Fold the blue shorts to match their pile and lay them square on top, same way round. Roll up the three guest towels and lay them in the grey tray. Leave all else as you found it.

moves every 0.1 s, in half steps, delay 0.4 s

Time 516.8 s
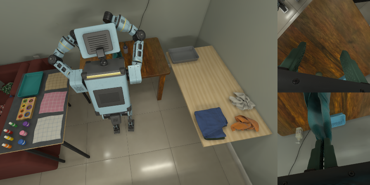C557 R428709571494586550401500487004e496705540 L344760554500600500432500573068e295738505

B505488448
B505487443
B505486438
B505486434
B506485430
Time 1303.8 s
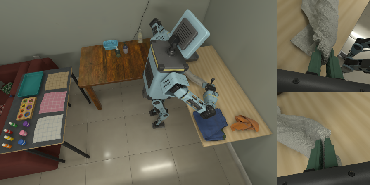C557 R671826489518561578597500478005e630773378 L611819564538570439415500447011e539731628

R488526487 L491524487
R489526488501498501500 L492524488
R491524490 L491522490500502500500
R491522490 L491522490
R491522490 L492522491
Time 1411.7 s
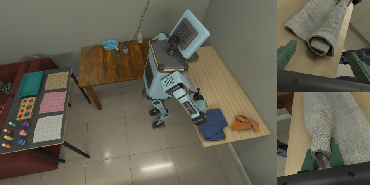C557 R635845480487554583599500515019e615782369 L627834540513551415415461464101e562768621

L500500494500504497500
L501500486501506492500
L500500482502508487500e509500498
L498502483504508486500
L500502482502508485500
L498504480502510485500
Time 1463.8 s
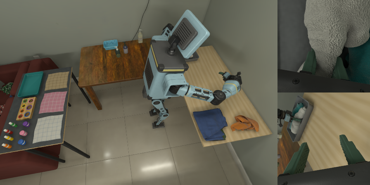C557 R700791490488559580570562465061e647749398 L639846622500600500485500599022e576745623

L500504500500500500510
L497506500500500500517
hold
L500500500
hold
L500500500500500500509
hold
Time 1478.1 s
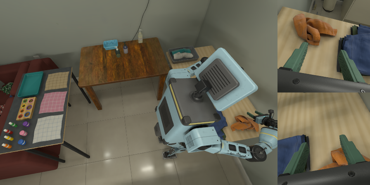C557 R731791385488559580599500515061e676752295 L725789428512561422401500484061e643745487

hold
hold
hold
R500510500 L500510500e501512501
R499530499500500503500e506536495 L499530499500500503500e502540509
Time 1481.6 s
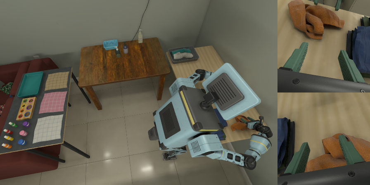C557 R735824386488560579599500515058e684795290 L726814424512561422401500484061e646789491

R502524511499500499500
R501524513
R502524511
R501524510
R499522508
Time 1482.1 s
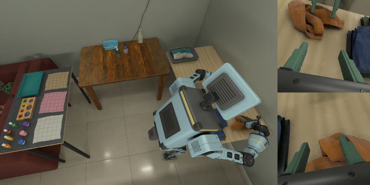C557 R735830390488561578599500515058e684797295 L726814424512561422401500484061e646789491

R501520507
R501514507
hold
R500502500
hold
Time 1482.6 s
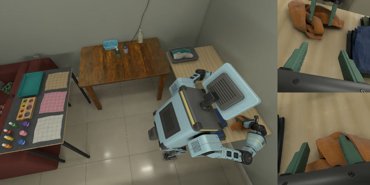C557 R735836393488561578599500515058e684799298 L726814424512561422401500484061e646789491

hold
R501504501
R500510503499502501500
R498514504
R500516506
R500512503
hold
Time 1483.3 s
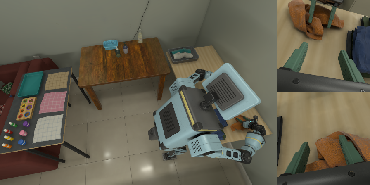C557 R736838393488562578599500515058e684800300 L726814424512561422401500484061e646789491

R500502500
hold
hold
hold
R500502500503498500500
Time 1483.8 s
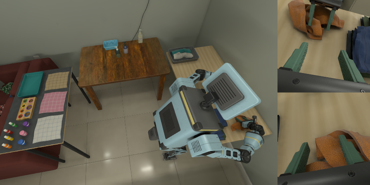C557 R736841394489562578599500514058e683801301 L726814424512561422401500484061e646789491

R500504500503498500497
R500506500
R500504500
R500504500
hold
hold
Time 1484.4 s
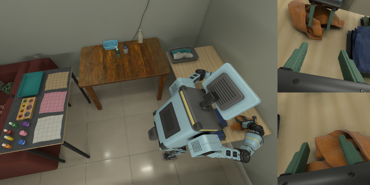C557 R735842394488561578599500515055e683801301 L726814424512561422401500484061e646789491

R500500500500500500491
hold
R500500500500500500491
hold
R501500499500500500490
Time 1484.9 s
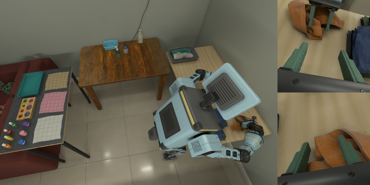C557 R735842394488561578599500515049e683802302 L726814424512561422401500484061e646789491

R501500499500500500490
R500500500
hold
R500500500500500500492
hold
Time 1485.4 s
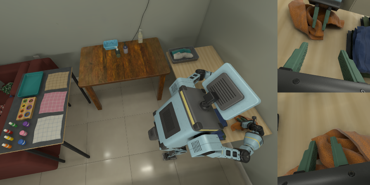C557 R736842394488561578599500515027e683802302 L726814424512561422401500484061e646789491

hold
hold
R500500500500500500490
R500500500500500500490
hold
hold
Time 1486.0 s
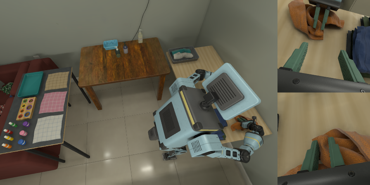C557 R736842394488561578599500515019e683802302 L726814424512561422401500484061e646789491

R500500500500500500495
R500500500500500500495
hold
hold
R499502501499500499500
R499502501497500500500
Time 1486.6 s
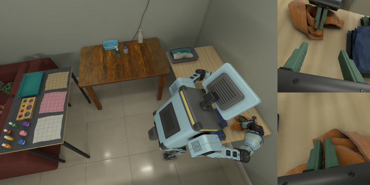C557 R736842394488561578599500515007e683802302 L726814424512561422401500484061e646789491

hold
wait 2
R499494496 L500502494
R498486494 L501504489
R499482493 L502506485
R498482491 L504506486501502499500
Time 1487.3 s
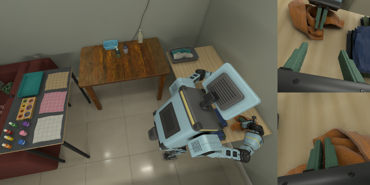C557 R736843394488562578599500515007e683801302 L726814424512561422401500484061e646789491

R498480489 L505508485
R499480487 L505508482
R499482487501500499500 L504510480
R498484486 L504510483
R500486484 L505510482
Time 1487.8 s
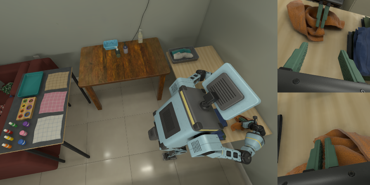C557 R735838392488562578599500515007e684800298 L727816421512561422401500485061e648789489

R500486482 L504512480
R498490480 L504512480
R498492480503500500500 L505512482
R500492479 L507512481
R500494479 L505512482
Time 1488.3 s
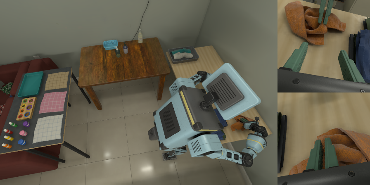C557 R735834389488562578599500515007e683799294 L728818416512561422401500485061e649790486

R499496487 L502508490
hold
L500500500
hold
L501500499
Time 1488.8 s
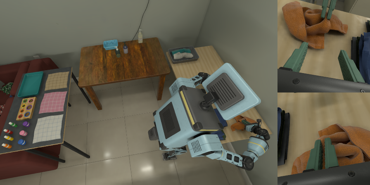C557 R735832383489561579599500515007e682799289 L729822411512561422401500485061e651792483

R501498492501500501500 L503504492500502500500
R501496480 L505510485
R502498475501500501500 L505512485
R500498476 L504514486
R500498479503500500500 L504514486
R500498479 L505512488
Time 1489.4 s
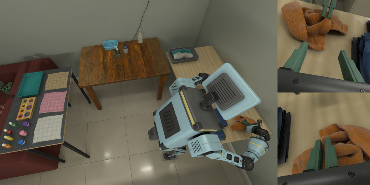C557 R735832381488560579599500515007e682799289 L730823410511561422401500486061e652792482

R501498480 L505510490
R501498483 L502510490
hold
R500500497
hold
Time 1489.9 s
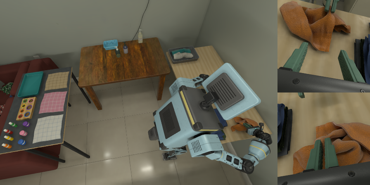C557 R735831375488559580599500515007e681799284 L731826406511561422401500486061e654794479

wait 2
L500502494
L499506487500500500497
L498508483
L498508483
L498508483
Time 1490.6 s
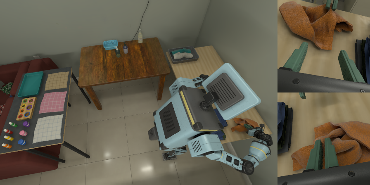C557 R735831373488559580599500515007e680799283 L731827405511561422401500486061e654795478

L498510480
L498512480
L498514480501500501497
L498514480
L499514477
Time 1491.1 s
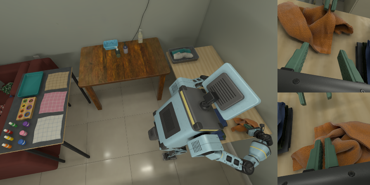C557 R735831373488559580599500515007e680799283 L731829400511561422401500486058e655796476

L499516477
L498516480
L500518482
L498518480500498500497
L498516480
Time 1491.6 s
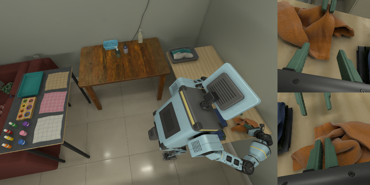C557 R735831373488559580599500515007e680799283 L731833394511562422401500486055e656797473

L500516482
L501518483
L500518484
L501518486
L501516489
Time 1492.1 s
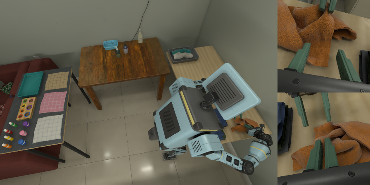C557 R735831373488559580599500515007e680799283 L730838389512562422401500485052e657800470

L499510493
hold
hold
hold
L502506496499500499500
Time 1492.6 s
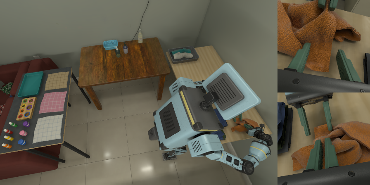C557 R735831373488559580599500515007e680799283 L730842385511562422401499485052e657802466

L502512490
L501514489
L501514492
hold
hold
hold
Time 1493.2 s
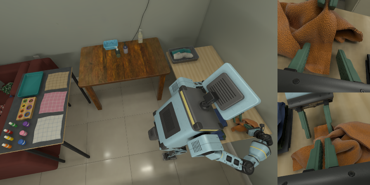C557 R735831373488559580599500515007e680799283 L731844384512561422401500485052e657803465

L500500500
L500504500
L500506500
L499506499
L499504499
L500504500
L500506500500500500496
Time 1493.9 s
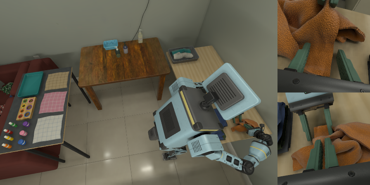C557 R735831373488559580599500515007e680799283 L731846383512562422401500485052e657804464

hold
hold
hold
hold
hold
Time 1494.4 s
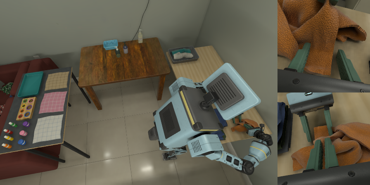C557 R735831373488559580599500515007e680799283 L731847383512561422401501485048e657804463

L500506500
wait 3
L500506500501500501495
hold
L497506500
hold
L497506500501502501496
hold
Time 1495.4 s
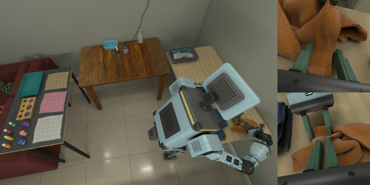C557 R735831373488559580599500515007e680799283 L731847383513561422401501485043e657804463

hold
hold
L500506500501500501495
hold
hold
hold
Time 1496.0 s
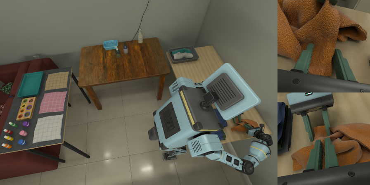C557 R735831373488559580599500515007e680799283 L731847383512561422401501485040e657804463

L497506500500500503495
hold
L499506501501500501500
hold
L499506501501500501496
hold
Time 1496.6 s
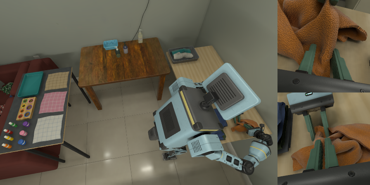C557 R735831373488559580599500515007e680799283 L731847383512561422401501485030e657805463

hold
L497508500
L497508500501500501495
hold
L499506501
hold
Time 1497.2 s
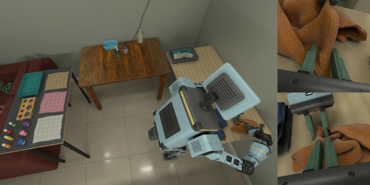C557 R735831373488559580599500515007e680799283 L731847383513561422401501485027e657805463

L499508501501500501495
hold
L497506500
hold
L499506501501500501491
L499508501501502501491
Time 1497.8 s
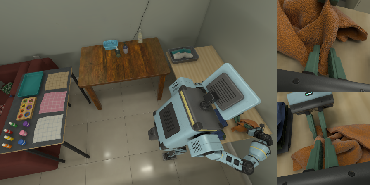C557 R735831373488559580599500515007e680799283 L731847383513561422401501485017e657805463

L499508501501502501495
L499506501503500503495
hold
L499508501501500501500
hold
L499506501
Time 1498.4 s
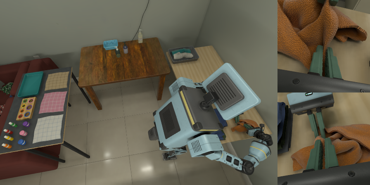C557 R735831373488559580599500515007e680799283 L731847383512561422401501485007e657805463

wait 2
R500496497 L500496506
R502494493 L500488506
R502490490 L501480507500500503490
R502490490503500500500 L501476507499500501500
R501490492 L501472507
R499490493 L499472508
